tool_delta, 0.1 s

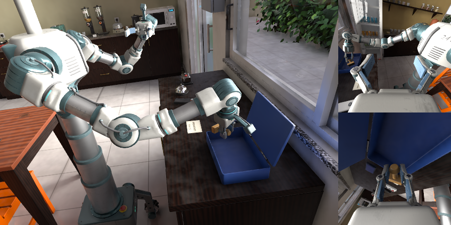R 157 490 664, 10 92 38, -77 32 -55, 25. L -165 169 1020, -20 7 -98, -98 -9 19, 96. Camera 582, -6 50 86, 99 12 0

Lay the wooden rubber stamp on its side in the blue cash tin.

R509495505497494510491 L500500500500500500500
